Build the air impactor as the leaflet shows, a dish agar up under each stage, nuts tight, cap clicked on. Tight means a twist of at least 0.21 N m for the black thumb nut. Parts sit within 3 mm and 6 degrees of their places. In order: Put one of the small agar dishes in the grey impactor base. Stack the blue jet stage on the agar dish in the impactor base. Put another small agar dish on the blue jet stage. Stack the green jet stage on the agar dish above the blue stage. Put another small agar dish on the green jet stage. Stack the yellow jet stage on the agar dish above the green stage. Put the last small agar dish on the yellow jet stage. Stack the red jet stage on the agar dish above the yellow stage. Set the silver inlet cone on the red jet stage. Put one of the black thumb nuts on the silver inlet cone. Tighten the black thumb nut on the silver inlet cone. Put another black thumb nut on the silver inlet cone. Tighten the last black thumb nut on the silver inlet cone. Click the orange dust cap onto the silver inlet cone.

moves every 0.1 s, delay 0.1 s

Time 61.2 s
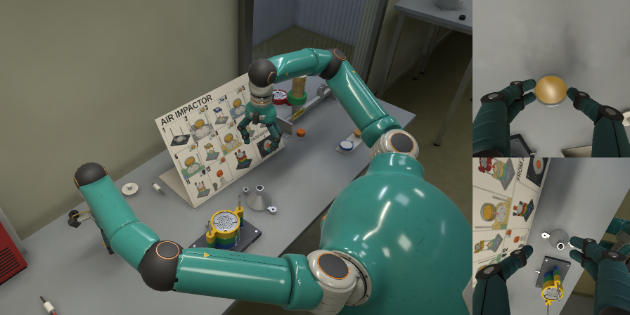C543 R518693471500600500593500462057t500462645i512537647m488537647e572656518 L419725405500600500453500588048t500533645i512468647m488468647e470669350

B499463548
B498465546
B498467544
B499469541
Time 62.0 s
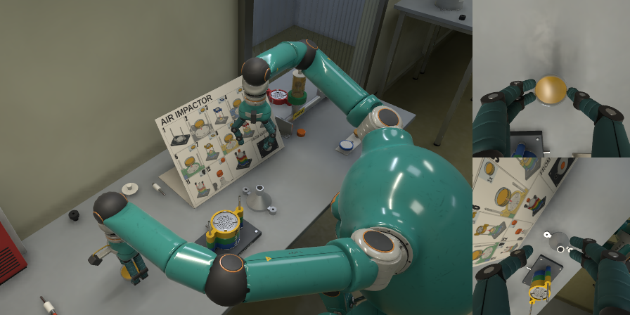C543 R514693473500600500599500488057t500462645i512537647m488537647e553656532 L436725383500600500431500573048t500533645i512468647m488468647e499669343

B498484521
B499488516
B499492510
B500497505
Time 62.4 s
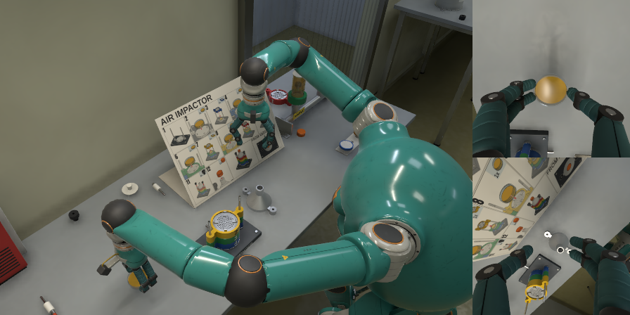C543 R513693473500600500600500495057t500462645i512537647m488537647e548656534 L441725378500600500427500568048t500533645i512468647m488468646e506669343

hold
hold
hold
hold
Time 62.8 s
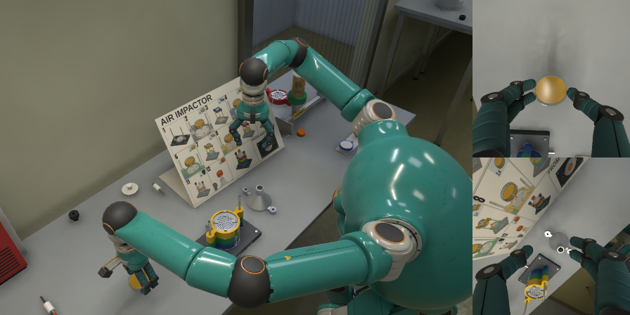C543 R512693472500600500600500496057t500462645i512537647m488537647e548656535 L442725377500600500426500567048t500533645i512468647m488468646e507669343

R505490501496499502500 L506493504
R510479503493498504500t500496500i500504500m500504500 L512485509
R512468519492496506500t500487500i500513500m500512500 L521473515
R512461535492493506500t500485500i500515500m500514500 L528465521
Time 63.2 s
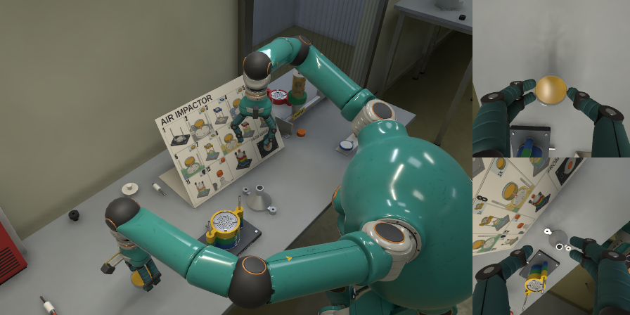C543 R514689473497600495600503497059t500462645i512537647m488538647e551655537 L444722379500600500426500567048t500533645i512468647m488468646e508667342

R512457545493491507500i500511500m500511500 L532460524
R512458549495490508500 L535458526
R513465553497489510500 L538461528
R514475557498489511500e548505526 L540467530
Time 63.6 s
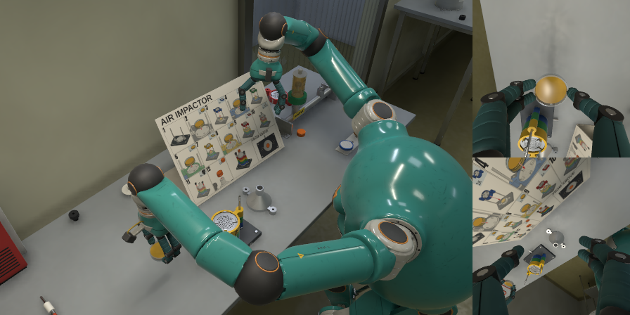C543 R519671491487598484599514509087t500447645i512551647m488551647e566654549 L458705389499600500426500567048t500533645i512468647m488468646e512659340

R515486562500489511500 L544479533500501499500
R516494563503489512500 L548489536e504487505
R515498563506489512500 L549497536e503488507
R515499563508489511500 L547502534e500491510
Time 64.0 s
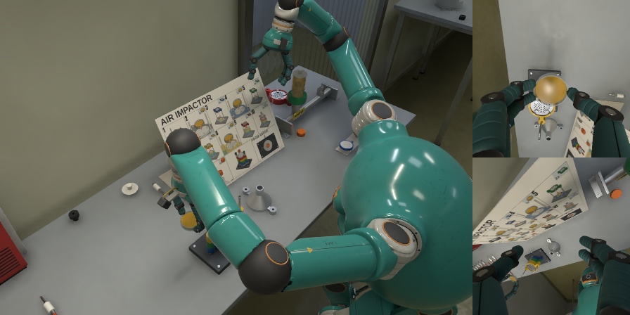C543 R526664517474594480592531525088t500447645i512552647m488552647e588658560 L477695403499600499427500568048t500533645i512468647m488468646e514652341

R515499562511489509500 L536518527e496500509
R515500562514489506500 L523532518e495507503
R514502562516490504500 L511532508i500507498m500507499e495510500
R514503561517490503500 L503523502e497507499
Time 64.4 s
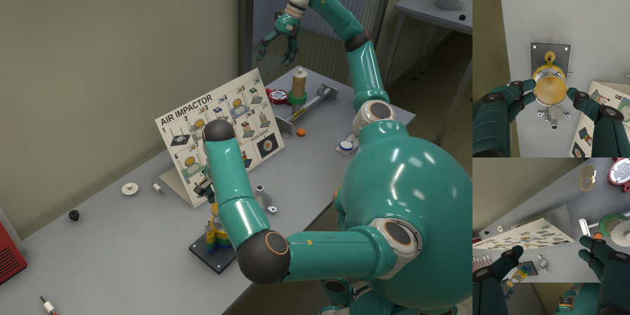C543 R533663545464593489582537544088t500447645i512552647m488552647e606661563 L493702415499600499426500568048t500533645i512468647m488468646e513651344

R514511560516490501500 L500512500
R514520559515490498500
R513529556513490495500
R511536551510491492500 L499500500500500499500
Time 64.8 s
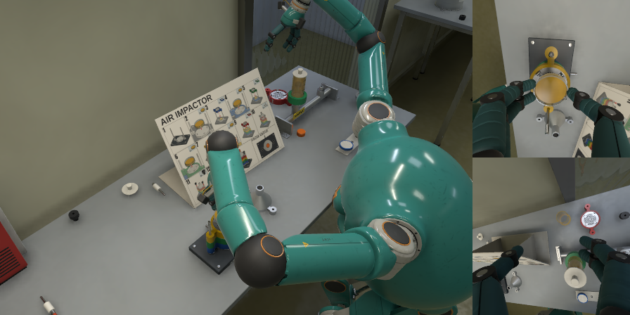C543 R539668571464593505573525563088t500447645i512552647m488552647e617662562 L494709415499600500427500568048t500533645i512469646m488468647e512653344

R508547540506493491500
R506557530502495491500
R505562524500495490500e502504501
R505562522499496490500
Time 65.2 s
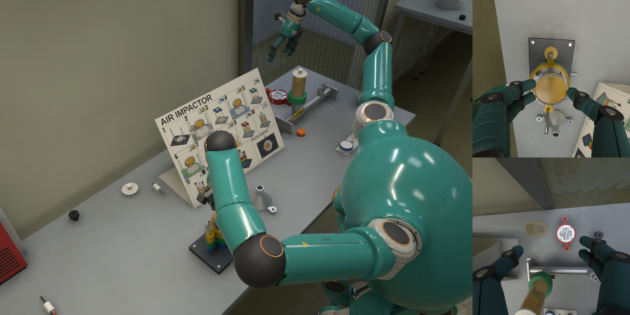C543 R543688590475596510568510573088t500447645i512552647m488552647e622662561 L494709415500600500427500568048t500533645i512469646m488468647e512653344

R502561515498497491500
R501559508496499491500
R499546503495500489500
R499530501495500489500
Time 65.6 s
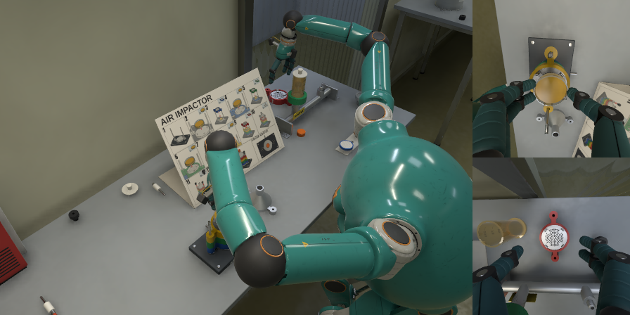C543 R545715597489599505565503576088t500447645i512552647m488552647e619664563 L494709415500600500426500568048t500533645i512469646m488468647e512653344

R499515500497500493500
hold
hold
hold
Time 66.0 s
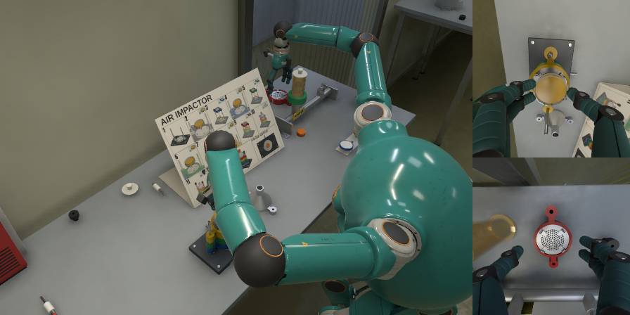C543 R545724597500600500565500576088t500447645i512552647m488552647e612666564 L493709415500600500427500568048t500533645i512469646m488468647e512653344

R500500500
hold
hold
L502506500
L503511500
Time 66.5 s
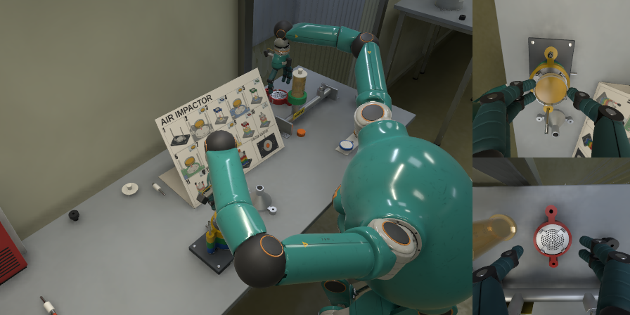C543 R545724597500600500565500576088t500447645i512552647m488552647e612666564 L494709415500600500427500568048t500533645i512469646m488468647e512653344

L502511500
L501509500
hold
L500502500
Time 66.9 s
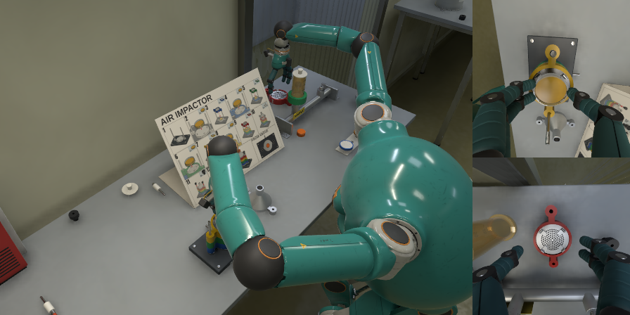C543 R545724597500600500565500576088t500447645i512552647m488552647e612666564 L494713416500600500427500568048t500533645i512469646m488468647e511655344

hold
hold
R501506500
R503513500
R503518500
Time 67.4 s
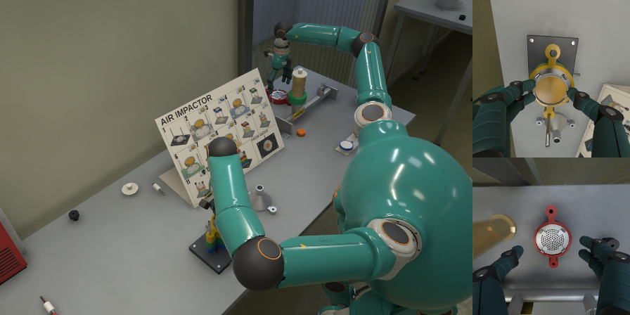C543 R545724597500600500565500576088t500447645i512552647m488552647e612666564 L494713416500600500427500568048t500533645i512468646m488468647e511655344

R502521500
R501518499
R500514500t500508500i500496500m500496500
R500508500t500509500m500495500
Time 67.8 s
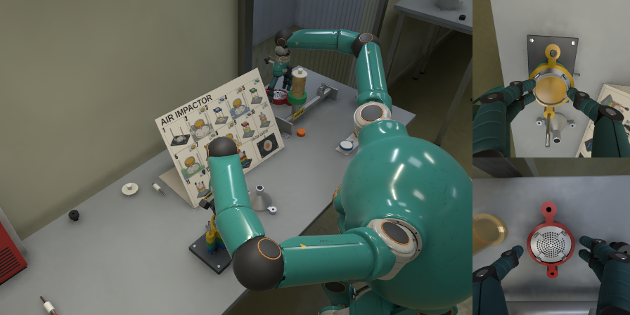C543 R546733597500600500565500576088t500447645i512552647m488552647e613666564 L494713416500600500427500568048t500533645i512468646m488468647e511655344

R500504500t500506500i500495500
Rt500497500i500495500m500495500
Rt500495500i500495500m500495500
Ri500500499m500495500
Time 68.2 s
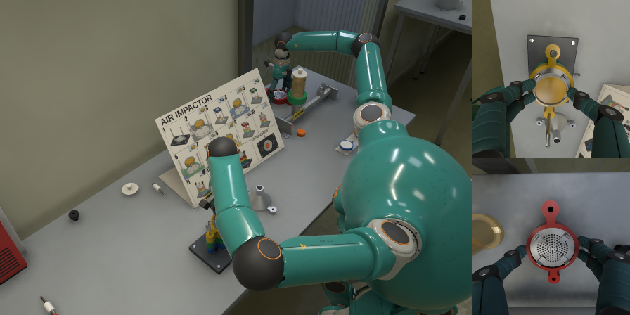C543 R546735597500600500565500576077t500453645i512547647m488547647e613666564 L494713416500600500427500568048t500533645i512468646m488468647e511655344

Ri500502500m500495500
Ri500502500m500499500
Rt500507500i500495500m500497500
Rt500513500i500490500m500493500
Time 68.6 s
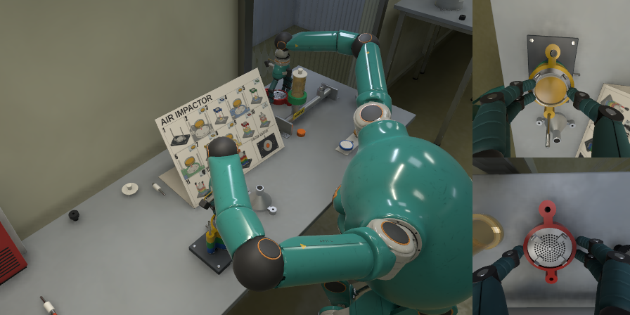C543 R546735597500600500565500576079t500449645i512547647m488543647e613666564 L494713416500600500427500568048t500533645i512468646m488468647e511655344

Rt500516499i500488499m500490499
Rm500489499
Rt500515499i500488499m500487499
Lt500493498i500505499m500505499
R500498500501500502500 L500500500t500497500i500502500m500502500
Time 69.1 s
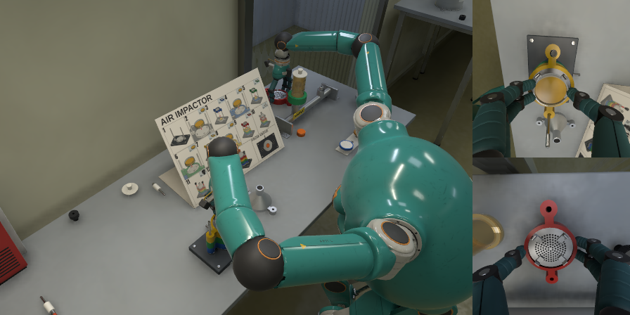C543 R546735597500600500565500576072t500453645i512543646m488542647e613666564 L494713416500600500427500568048t500533645i512468646m488468647e511655344

R500494500502500505500 Lt500501500i500499500m500499500
R501484499503500507500 Lt500502500i500498500m500498500
R501472499503500508500 Lt500503500i500497500m500497500
R501455500504500508500e520497495 L500499499t500503500i500497500m500497500
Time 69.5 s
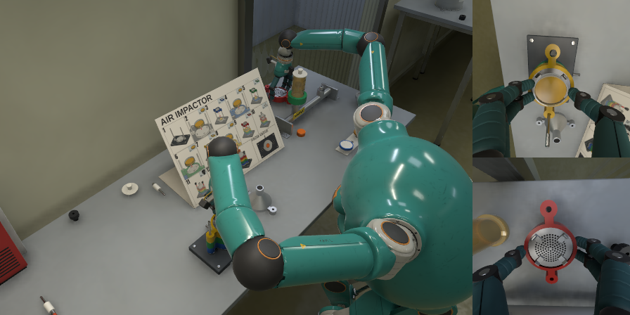C543 R546730597492600504565502576072t500453645i512543646m488542647e617665563 L494713416500600500427500568052t500535645i512466646m488466647e511655344

R500441499504500508500e518499496 L500497500m500497500
R499434496503501508500 L500489500i500498500
R499432492503502508500 L500480499t500501500
R497433486503503509500 L499468493
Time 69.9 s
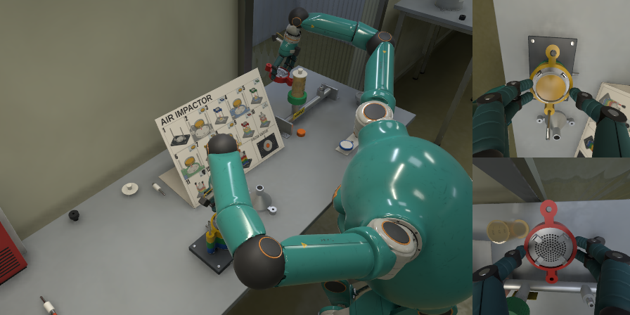C543 R546705596480598509565506575072t500453645i512543646m488542647e624663561 L494710415500600500427500568057t500537645i512464646m488463647e512654344

R496433481502504509500 L498458483
R494436476500506509500 L497467465
R491442469497507509500 L495482449
R487454457493509507500 L494492440
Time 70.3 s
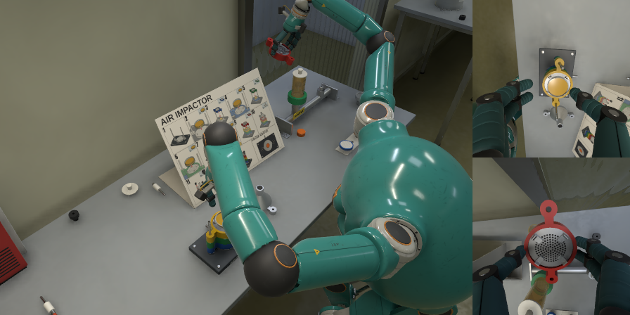C543 R544676587467594513570515570072t500453645i512543646m488542647e624662561 L493696405500600500426500568058t500538645i512464646m488463647e516651338

R484466447488511504500 L494496439500500500500e528508457
R482477441484512502500 L494498440e530507461
R482484439483513501500 L494498440500500500500
R482491438482513499500 L494498443
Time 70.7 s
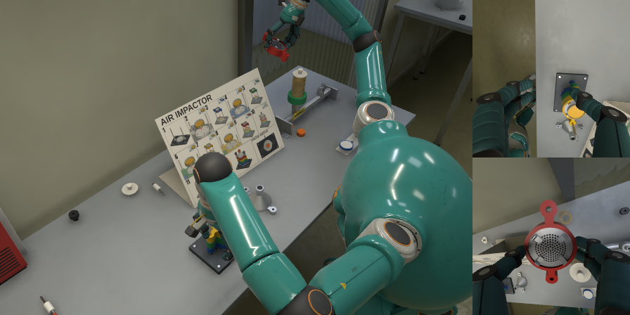C543 R536662563463593502579531553072t500453645i512543646m488542647e612661563 L491694378500600500426500568058t500538645i512464646m488463647e528654320

R481497436482513497500 L495498448
R480500436483514495500e469497498 L496499462
R481501437484514494500 L497500476
R481500437486514493500 L499500488
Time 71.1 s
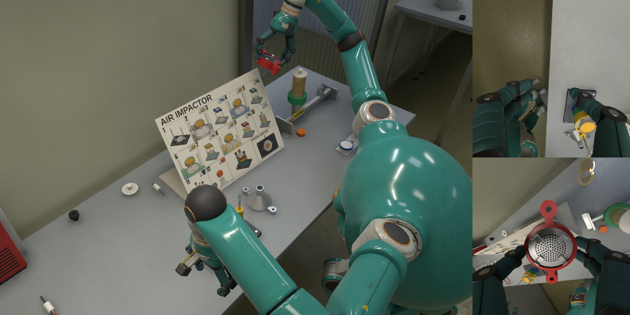C543 R528661535466593486589537528072t500453645i512543646m488542647e599660563 L489693359500600500426500568058t500538645i512464646m488463647e538658309

R480501436488514491500
R480501435491514489500e452490483
R480502436494515488500
R481503436497515488500e452483470
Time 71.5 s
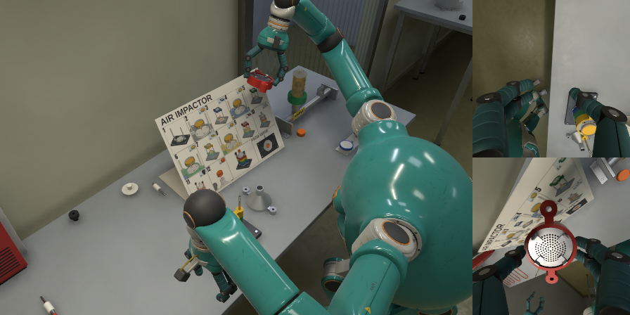C543 R520662507475594478596526503072t500453645i512543646m488542647e579657557 L489693357500600500426500568058t500538645i512464646m488463647e539659308

R481507436499516488500e457480465
R481514436501516489500e460482462
R481521438503515490500
R481525439504515492500
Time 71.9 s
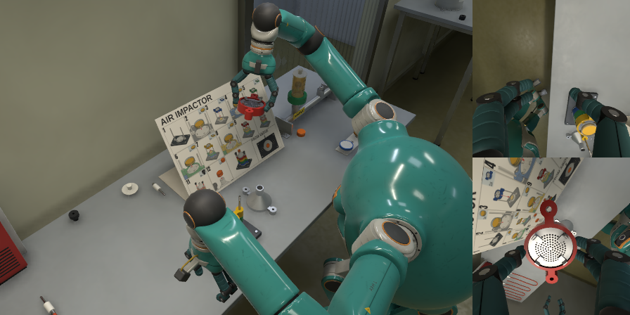C543 R510668475489598484597507477072t500453645i512543646m488542647e555648537 L489693357500600500426500568058t500538645i512464646m488463647e539659308

R482526440505516493500
R483526440506516493500
R483526439506515494500
R482526439506515496500
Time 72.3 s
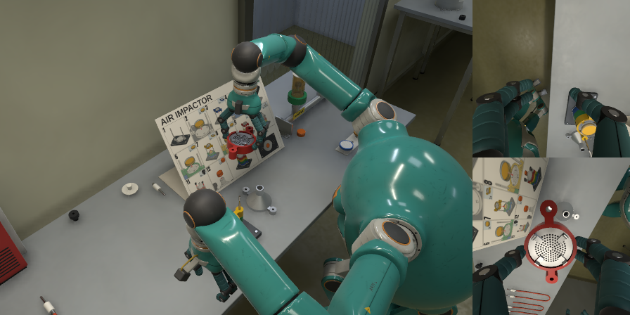C543 R504678452496600493591500458072t500453645i512543646m488542647e543646520 L489693357500600500426500568058t500538645i512464646m488463647e539659308

R482526440506515497500
R483525443503515498500
R484522447501514500500
R488516460500510501500
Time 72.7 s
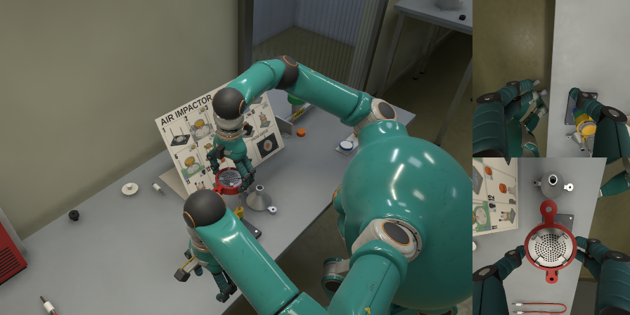C543 R496689427500600501579500439072t500453645i512543646m488542647e533648492 L489693357500600500426500568058t500538645i512464646m488463647e539659308

R493510474499506501500
R496504488499503500500
R498500497499501500500
hold
